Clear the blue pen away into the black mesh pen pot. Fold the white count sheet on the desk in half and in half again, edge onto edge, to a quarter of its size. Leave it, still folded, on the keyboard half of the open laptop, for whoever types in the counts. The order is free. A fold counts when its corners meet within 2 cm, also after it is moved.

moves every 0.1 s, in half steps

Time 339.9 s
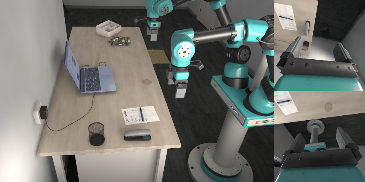C536 R534646603500600500483500598094 L553644459500600500517500402094

hold
L497506505500498500500
L495514513500494500492
L490528531500486500500
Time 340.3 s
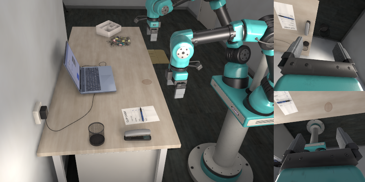C536 R534646603500600500483500598094 L552647461500600500521500402086

L483544546500476500489
L476560562500468500500
L473568569500464500493
L472572573500462500500
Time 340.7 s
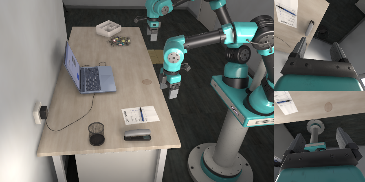C536 R534646603500600500483500598094 L546660474500600499544500410072

L472572573500460500493
L472572573500460500500
L472572573500460500493
L472572573500460500500
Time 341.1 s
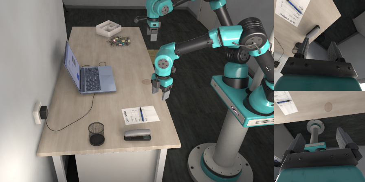C536 R534646603500600500483500598094 L540676490500600499569499428058

L472572573500460500493
L472570571500460500500
L472570573500460502493
L472572575500460502500
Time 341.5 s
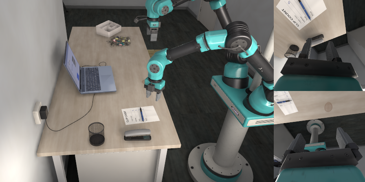C536 R534646603500600500483500598094 L534692507500600499588500452044

L472572573502462500493
L472572571502462500500
L472574573500462500494
L474570571500462500500
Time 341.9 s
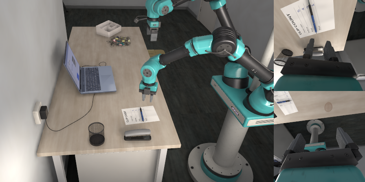C536 R534646603500600500483500598094 L528708523501600500598499479031

L474572571500462500500
L476568564500468502500
L479568555500472502500
L482562544500476500500
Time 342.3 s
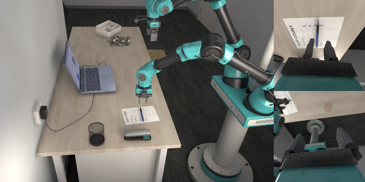C536 R534646603500600500483500598094 L523723536501600500600499504031

L485554538500482500500
L491538524500488502500
L496522511
L498510502500498500500
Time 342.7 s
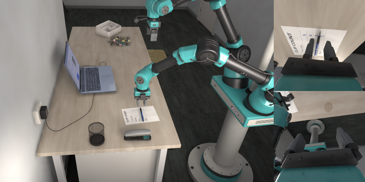C536 R534646603500600500483500598094 L521730541500600500599500511031

hold
hold
hold
L502510498
L501520494
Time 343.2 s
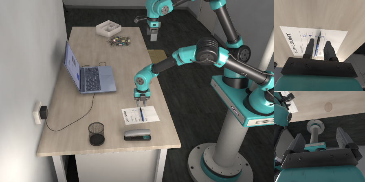C536 R534646603500600500483500598094 L521732540500600500599500512031

L500534492
L500538492
L501536494
L499528496
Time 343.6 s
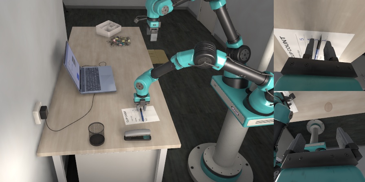C536 R534646603500600500483500598094 L521739539500600500599500512031

L500522498
L500516500
L502512500500500500497
hold
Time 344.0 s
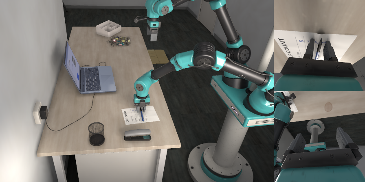C536 R534646603500600500483500598094 L521741538499600500599501511029

hold
hold
hold
L502504500
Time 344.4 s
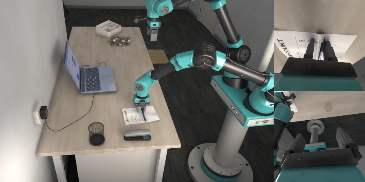C536 R534646603500600500483500598094 L521741538500600500599500511029

L502498500
hold
hold
L500498500500500500497
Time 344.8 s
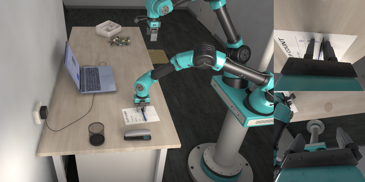C536 R534646603500600500483500598094 L521741538500600500599500512027

hold
L500498500500500500497
hold
L500500500500500500497
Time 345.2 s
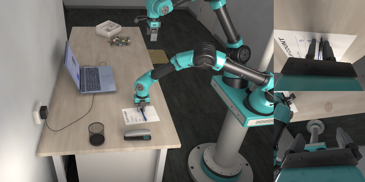C536 R534646603500600500483500598094 L521740538500600500599500512019

hold
L500500500500500500497
hold
L500500500500500500497
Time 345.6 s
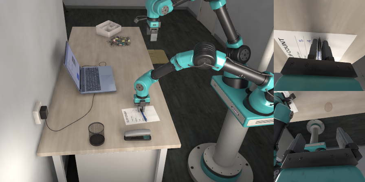C536 R534646603500600500483500598094 L521740538500600500599500512013

hold
L500500500500500500497
hold
L500500500500500500497
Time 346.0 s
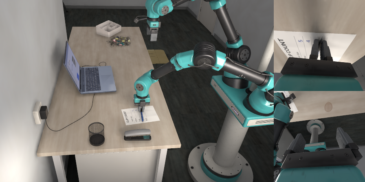C536 R534646603500600500483500598094 L521741538500600500599500512009

hold
hold
hold
L498488500500498502500
L498474500503496504500
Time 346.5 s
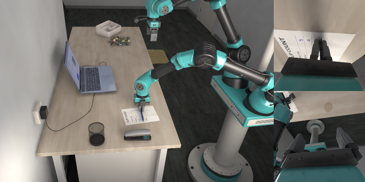C536 R534646603500600500483500598094 L521739538499600501599501512009

L496450499507490507500
L491430496513484512500
L481414487518476521500
L474410481522470526500
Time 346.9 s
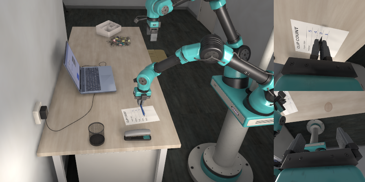C536 R534646603500600500483500598094 L518723537486598511596510527009

L469408476524466528500
L466410474526464527500
L463414471526464527500
L461416467526466529500
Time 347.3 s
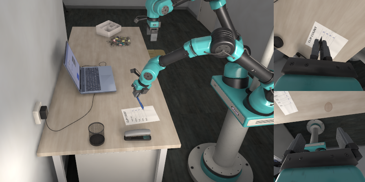C536 R534646603500600500483500598094 L510703531462590522581521555009

L455426458526466529500
L447432448526464529500
L439446439524466528500
L433460432524468526500
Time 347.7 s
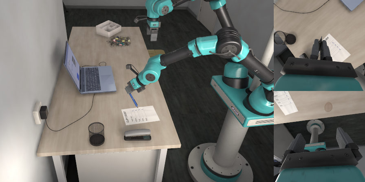C536 R534646603500600500483500598094 L498690519437574525559523578009

L428474427522470526500
L428486425519472523500
L427494423518474521500
L427494421519474523500
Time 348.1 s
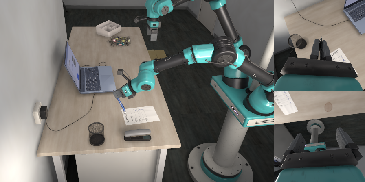C536 R534646603500600500483500598094 L482686502421558520537518591009

L427496421519474523500
L429496423518474521500
L429496421518474521500
L430494424517474521500
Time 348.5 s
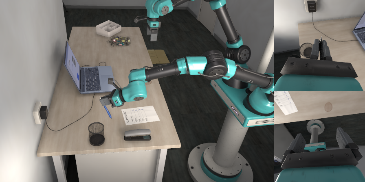C536 R534646603500600500483500598094 L466685484410542511516509598009

L435496430516478519500
L443498440514480518500
L458498455509486513500
L475500477506492507500
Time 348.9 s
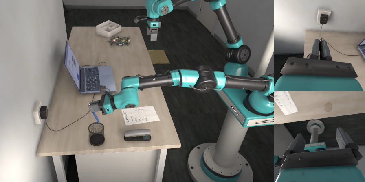C536 R534646603500600500483500598094 L455684473405532503503500600009

L489498486
L497500496500498502500
hold
L500500502
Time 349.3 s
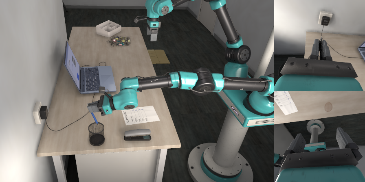C536 R534646603500600500483500598094 L455684472405531501501500600009

hold
L500502500
L502514500
L504530499
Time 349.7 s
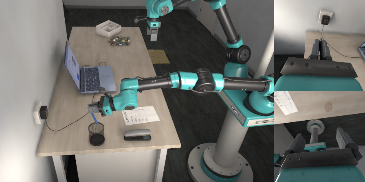C536 R534646603500600500483500598094 L455686472405531501501500600009

L506550501
L506568501
L508572500
L508568500
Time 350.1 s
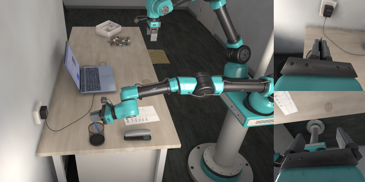C536 R534646603500600500483500598094 L456700472405531501501500600009

L504556501
L502544502
L500534500
L500526498500500500515
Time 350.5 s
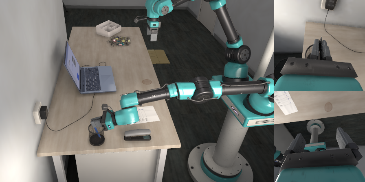C536 R534646603500600500483500598094 L457710472405531501501500600009

L500516500
hold
hold
hold
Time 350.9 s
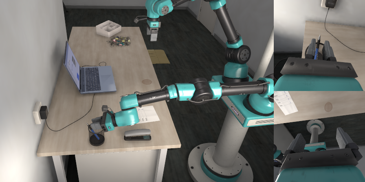C536 R534646603500600500483500598094 L457711472405531501501500600024

hold
R498508492 L512496500501502496500
R496520480 L526490499502504489500
R494540460500498500500 L547478490503506483503
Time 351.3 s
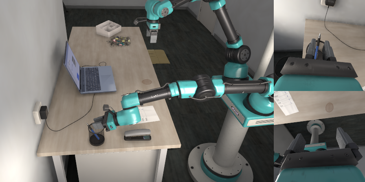C536 R533649600500600500482500598094 L461710472407536503503499600024

R491558445 L566472483502506479513
R488568433500498500500 L576468460500506480500
R486574429 L576472442496508482515
R485574426500498500500 L569474427495508485500
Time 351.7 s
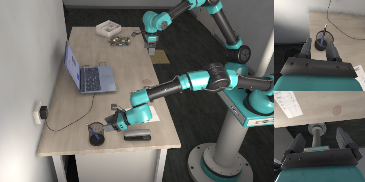C536 R531664585501600500481500598094 L476703462412548507508500600049

R487576425 L563476418493506487517
R487578425500498502500 L560478414491504487500
R487576425 L560478412491504487517
R487574427498498500500 L558478415492504489500
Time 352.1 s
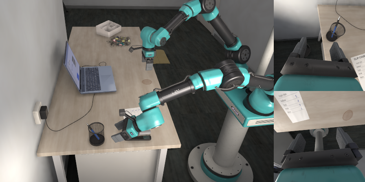C536 R528681569500600500480500598094 L489698443418556507512505599075

R485576426498496500500 L558478415492502489515
R487576425 L558478415492500489500
R487576425500498500500 L556478415492500491510
R485576426500498500500 L553480420493498493500
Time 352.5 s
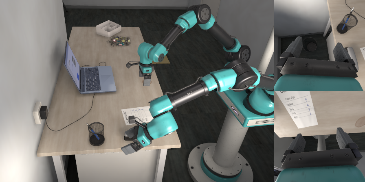C536 R524698552501600500478500597094 L502693424421562504512510599094

R487576427 L545482432495498495500
R487578427500498500500 L533484450495498497500
R488576431 L520494469498496498500
R488574439498498502500 L508496488
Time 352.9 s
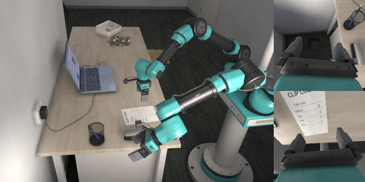C536 R522715536501600500477500597094 L509690415423563500510513599094

R491570447498498502500
R493562456
R494550469500498500500
R496532482
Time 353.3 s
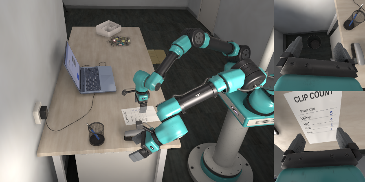C536 R520728528500600500475500597094 L509690414423563500510513599094

R498518492
hold
hold
hold
hold
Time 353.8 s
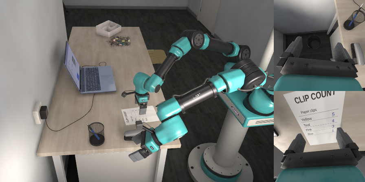C536 R520729527500600500475500597094 L509690415423563500510513599094

R500514502
R500528502
R500542502500502500500
R502550502
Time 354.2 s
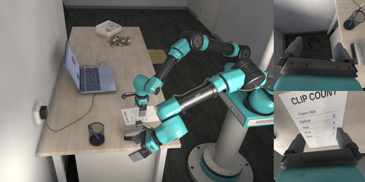C536 R520734528500600500476500597094 L509690415423563500510513599094

R503544504
R500532502
R500524500
R500520500
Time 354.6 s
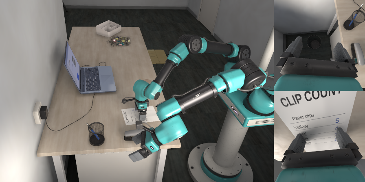C536 R520742528500600500476500597094 L509690415423563500510513599094

R500514500
hold
hold
R500514502500500500490
R500514502500500500490
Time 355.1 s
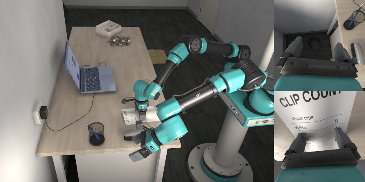C536 R520742528500600500476500597086 L509690415423563500510513599094

R500514500500500500490
R500514500500500500490
R502514502500500500490
R502514502500500500490
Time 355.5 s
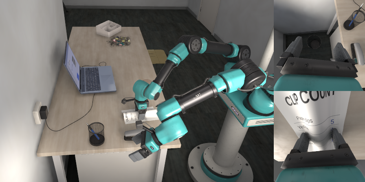C536 R520742528500600500476500597067 L509690415423563500510513599094

hold
R502514500500500500497
hold
hold
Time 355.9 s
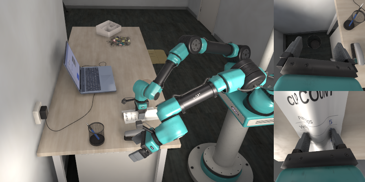C536 R520742528500600500476500597063 L509690415423563500510513599094

R502508502500500500496
R502498502
R500490500500500500490
R500486500
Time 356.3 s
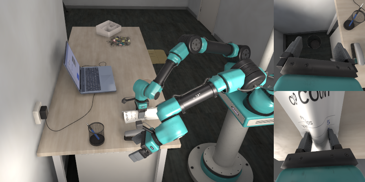C536 R520741528500600500476500597050 L509690415423563500510513599094

R500486500500500500490
R500488500
R500490500500500500490
R500488500500500500490
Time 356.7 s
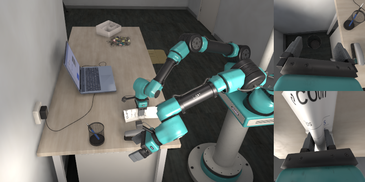C536 R520738528500600500476500597031 L509690415423563500510513599094

R500488500500500500490
R500490500
R500492500500500500490
R500492500500500500490
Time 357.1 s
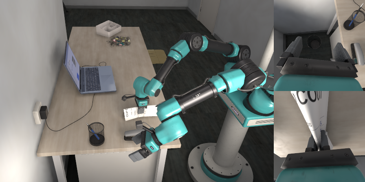C536 R520736528500600500476500597012 L509690415423563500510513599094

R500490500500500500494
R500490500500500500494
R500490500
R500492500500500500495
